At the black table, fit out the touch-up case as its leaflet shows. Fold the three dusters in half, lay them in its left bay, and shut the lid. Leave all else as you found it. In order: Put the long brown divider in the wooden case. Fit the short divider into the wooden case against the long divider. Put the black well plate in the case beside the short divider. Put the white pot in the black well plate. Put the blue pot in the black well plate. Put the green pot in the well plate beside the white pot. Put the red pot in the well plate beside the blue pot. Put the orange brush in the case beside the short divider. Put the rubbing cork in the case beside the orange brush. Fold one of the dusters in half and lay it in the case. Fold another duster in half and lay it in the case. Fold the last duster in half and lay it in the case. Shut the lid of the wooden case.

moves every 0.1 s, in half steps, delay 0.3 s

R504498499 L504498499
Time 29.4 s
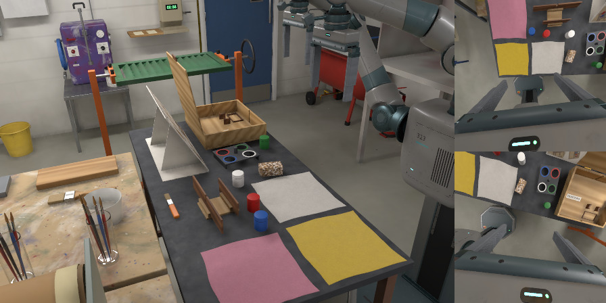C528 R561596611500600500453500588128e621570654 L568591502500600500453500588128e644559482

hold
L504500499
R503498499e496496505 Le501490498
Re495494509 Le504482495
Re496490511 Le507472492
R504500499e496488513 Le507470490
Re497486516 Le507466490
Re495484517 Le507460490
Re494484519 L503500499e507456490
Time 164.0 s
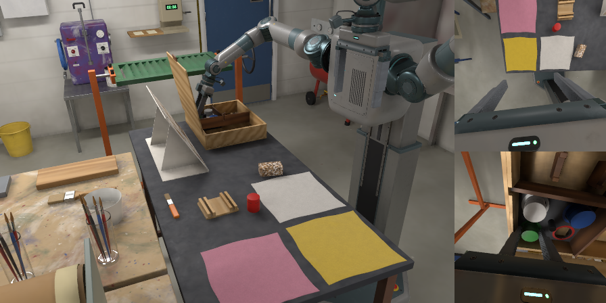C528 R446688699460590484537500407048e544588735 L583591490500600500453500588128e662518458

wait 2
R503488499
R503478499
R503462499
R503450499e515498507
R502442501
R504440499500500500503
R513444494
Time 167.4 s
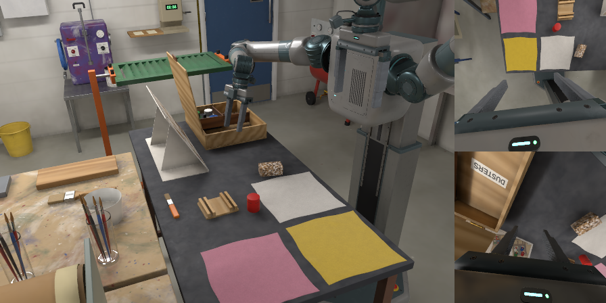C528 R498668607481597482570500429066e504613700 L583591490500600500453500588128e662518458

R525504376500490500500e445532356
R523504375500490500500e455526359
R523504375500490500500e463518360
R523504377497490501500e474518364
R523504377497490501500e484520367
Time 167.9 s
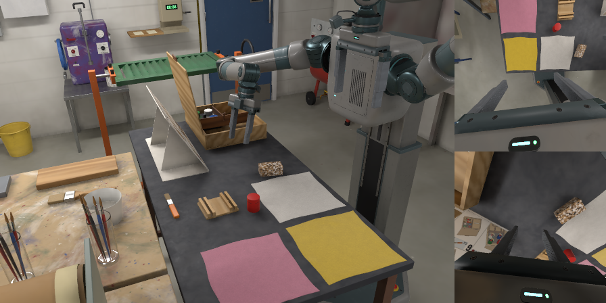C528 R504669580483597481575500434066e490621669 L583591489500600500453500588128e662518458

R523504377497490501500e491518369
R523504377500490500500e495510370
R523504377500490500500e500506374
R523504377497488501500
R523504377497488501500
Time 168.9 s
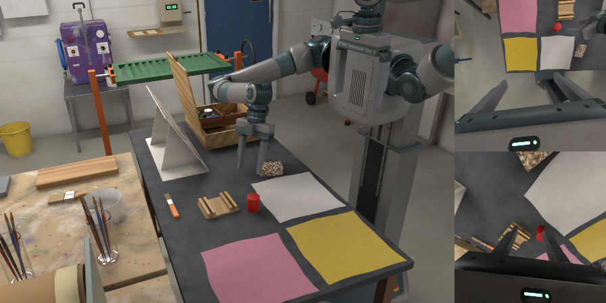C528 R513672524487597479585500447066e489625614 L583592489500600500453500588128e662518459

R500566473497498501497
R498562493
R498552499
R499540502
R501530503
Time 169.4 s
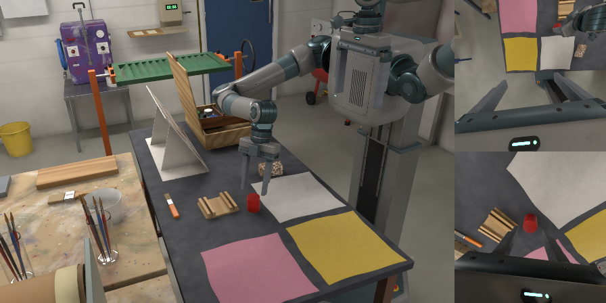C528 R515683512487597478586501450063e494631605 L583592489500600500453500588128e662518459

R501516503
hold
hold
hold
hold
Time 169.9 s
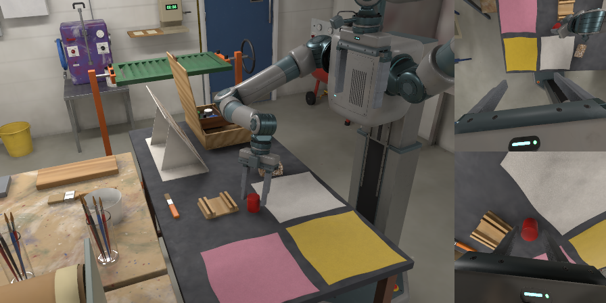C528 R515691512486597478586501450063e495635606 L583592489500600500453500588128e662518458

hold
R501498504
R500498506
hold
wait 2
R499498502500500500460
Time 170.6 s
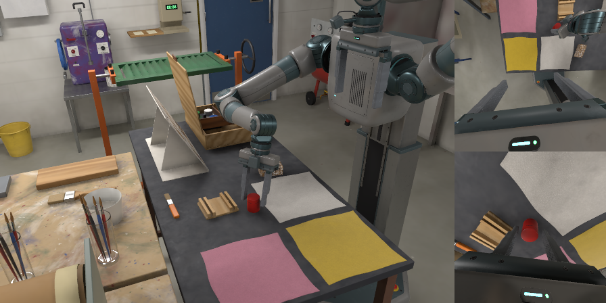C528 R515691512486597478586501450063e495635606 L583592489500600500453500588128e662518458

R499498502500500500460
R501498503500500500460
R501498503500500500490
R501498503500500500490
R501498503500500500490
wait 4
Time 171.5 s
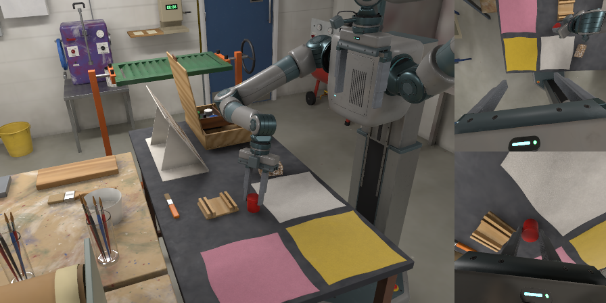C528 R514691512487597478586501450043e495635606 L583592489500600500453500588128e662518458

R501490503
R501482503
R501472503
R501466503
R501464504
R500462506
R501460511
R501458515
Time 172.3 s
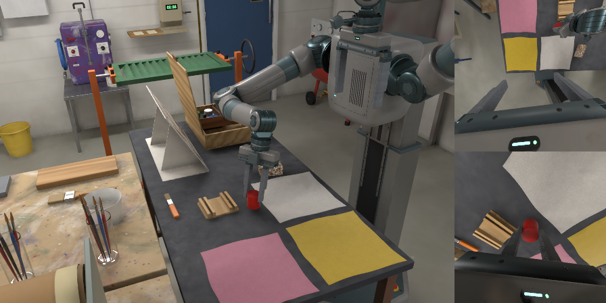C528 R515686512487597478586501450043e494632606 L583592489500600500453500588128e662518459

R503454522
R504450528
R502448532
R504450535
R502454539
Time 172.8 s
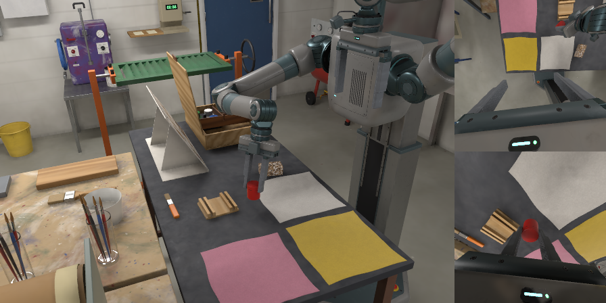C528 R515677515486597478586500450043e492628607 L583592489500600500453500588128e662518459

R497462547500502500500
R492472565501506498500
R487480580501510498500
R485488594500512500500
R482494601500512500500
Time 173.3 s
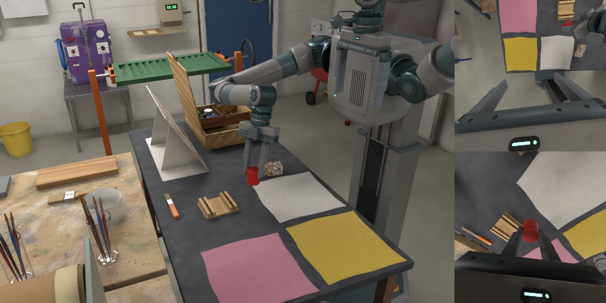C528 R514668526486597478585500448043e489624613 L583592489500600500453500588128e662518458

R482496603500512500500
R479496605503512499500
R479498605502512501500
R479498605502514501500
R481498605500514500500
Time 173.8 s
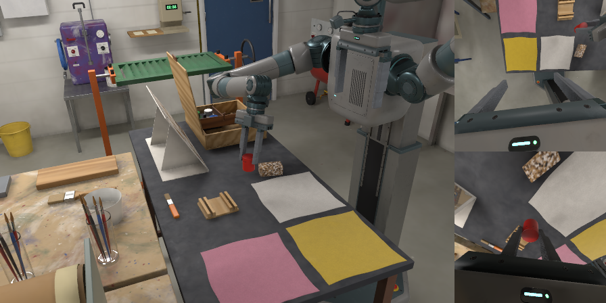C528 R510667545485596479581500441043e486624633 L583591489500600500453500588128e662518458

R481498605500514500500e509488610
R481498605500514500500
R479498605502514501500
R480498603503512499500
R480498603503512499500
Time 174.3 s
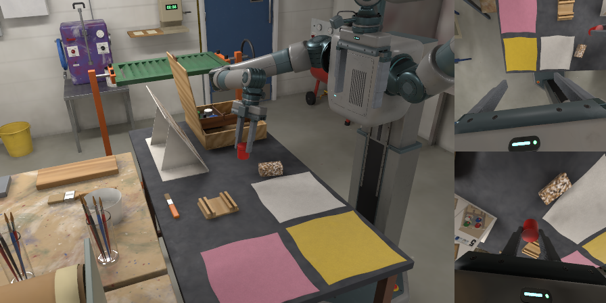C528 R506667567482596480575500434043e487623656 L583591489500600500453500588128e662518458

R482498603500512500500
R479496605500514500500
R480496603500514500500
R475496603500514500500
R474498601500512500500
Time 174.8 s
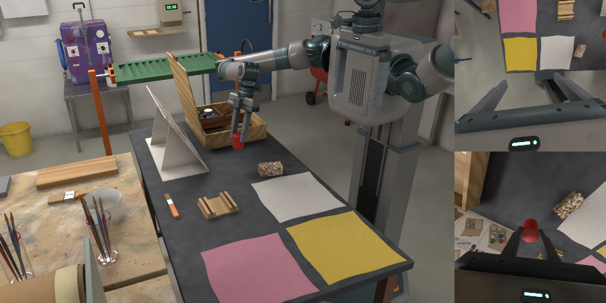C528 R501667591481597483567500426043e494619681 L583591489500600500453500588128e662518458

R470498602502512501500
R468498601502512501500
R466498600502514501500
R461496601500514500500
R458496604500514500500
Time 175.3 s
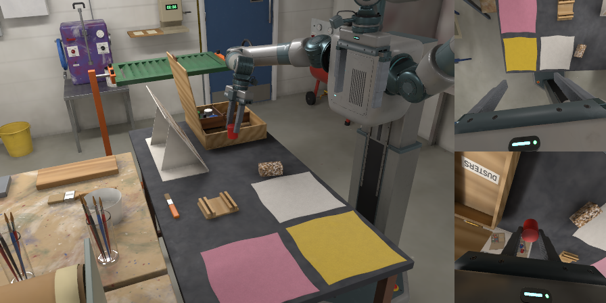C528 R495666610479597485561500421043e507612705 L583591490500600500453500588128e662518458

R454496605499512502500
R450496604499512502500
R446496602501512503500
R444496602502512501500
R442496601502512501500
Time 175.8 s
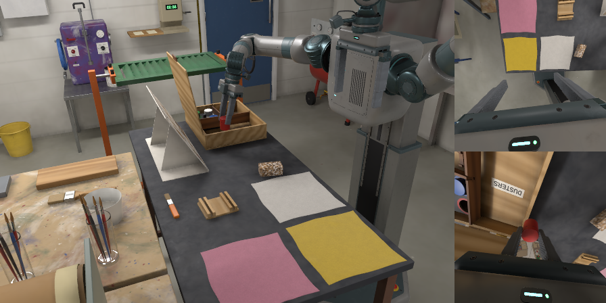C528 R485666632478597486553500415043e524601723 L583591490500600500453500588128e662518458

R442496601500514500500
R442496601499514502500
R443496599501514503500
R444496597501512503500e528488517
R445496594502512501500e524492512
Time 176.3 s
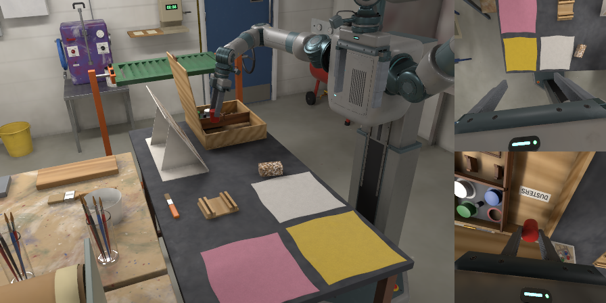C528 R472666654477597488545500411043e536592731 L583591490500600500453500588128e662518458

R449502580502510501500
R458508566502508501500
R463518549
R468524536
R476530522
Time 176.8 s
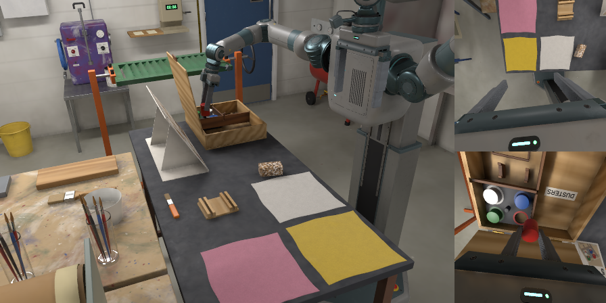C528 R460667673476597491538500407043e541590733 L583591490500600500453500588128e662518458

R485532514
R496532507
R499532502
R503532499
R503530499
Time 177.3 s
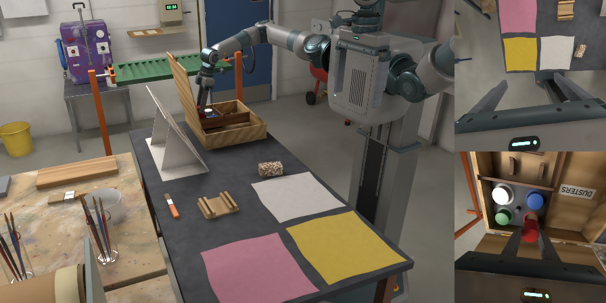C528 R455674678476597491537501407043e539591733 L583591490500600500453500588128e662518458

R503528499
R503522499
hold
hold
hold
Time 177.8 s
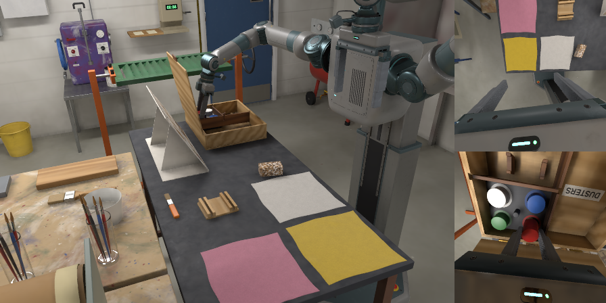C528 R455681678476597491537501407043e538592732 L583591490500600500453500588128e662518458

hold
hold
hold
R503496497
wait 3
R504498499
R505498497
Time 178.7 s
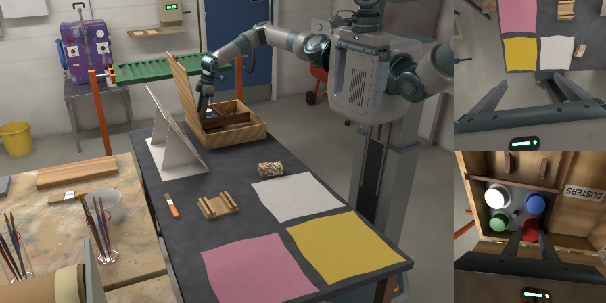C528 R455681678476597491537501407043e537592732 L583591490500600500453500588128e662518458

hold
R503498497
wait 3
R504498499
R504500499
R504504501
R502506501
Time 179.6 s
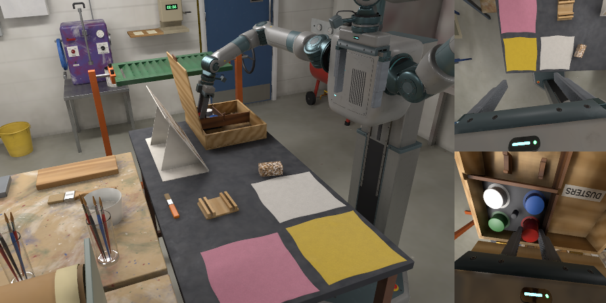C528 R455682677476597491537501407043e537592732 L583591490500600500453500588128e662518458

R502506501
R503504499
R503502499
hold
hold
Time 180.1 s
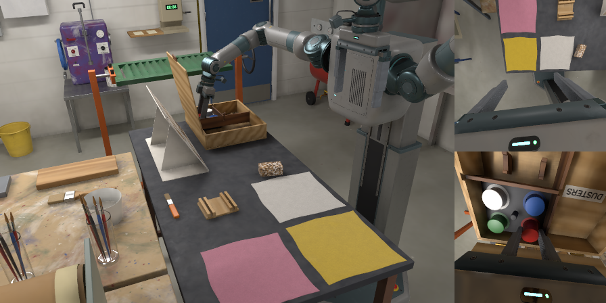C528 R455683678476597491537501407043e537593732 L583591490500600500453500588128e662518458

hold
R503502499
R503506499
R503514499
R503516499
R503516499
R502512501
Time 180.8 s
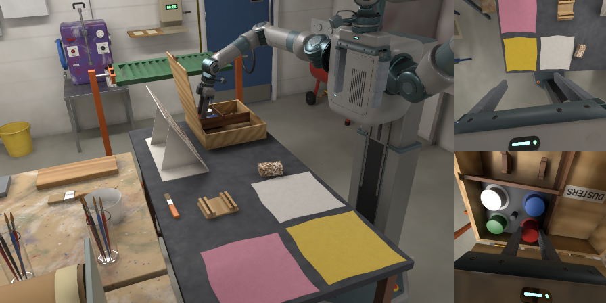C528 R455685678476597491537501407043e537593732 L583591490500600500453500588128e662518458

R502508501
hold
hold
R504500499500500500500
hold
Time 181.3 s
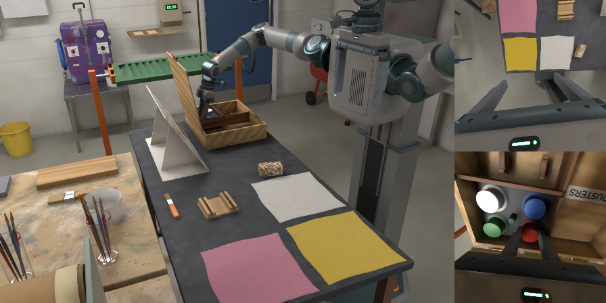C528 R455688678476597491537501407043e536594731 L583591490500600500453500588128e662518458

hold
hold
R503498499500500500510
R503498499500500500504
hold
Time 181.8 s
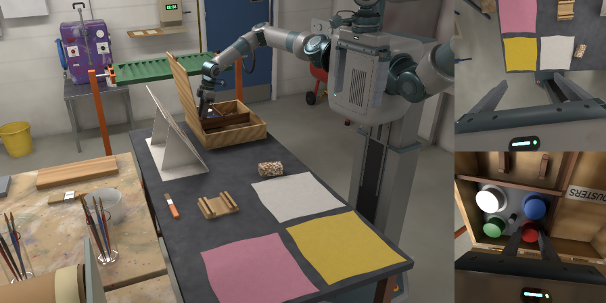C528 R455688678475596491537501407043e536594731 L583591490500600500453500588128e662518458

hold
hold
hold
hold
R502492501
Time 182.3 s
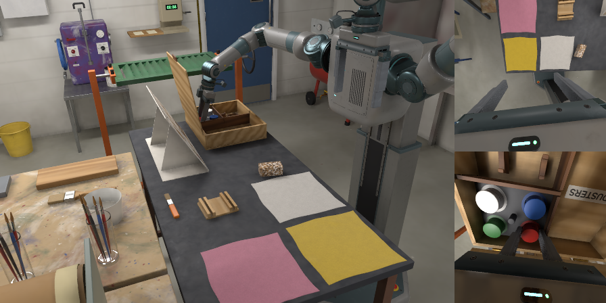C528 R455688677476597491537501407047e536594731 L583591490500600500453500588128e662518458

R502486501
R502478501
R504472501
R504464501
R503458499
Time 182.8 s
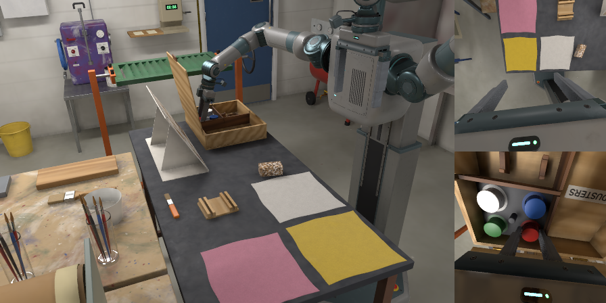C528 R455686678475596491537501407047e537593731 L583591490500600500453500588128e662518458

R503454499
R503452499
R506452500
R513456500501500498488
R527464500502500492500
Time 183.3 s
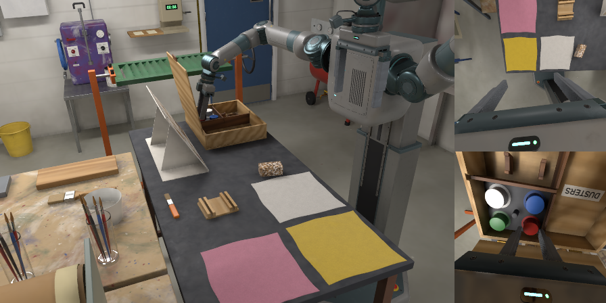C528 R455678678475596491537501407047e538591732 L583591490500600500453500588128e662518458

R546476500504500487483
R559484500505500483500
R565490502505500483491
R565494502507500483500
R565498502507500483494
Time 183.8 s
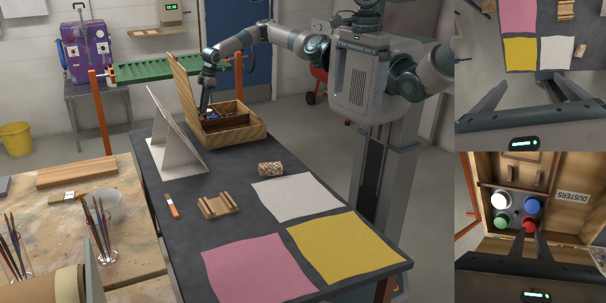C528 R462672678481598493537500407025e541589733 L583591490500600500453500588128e662518458

R565504500505500483500
R565508502505500483491
R562512503505500485500
R556512501506500487500
R544516501503500490500e500510500
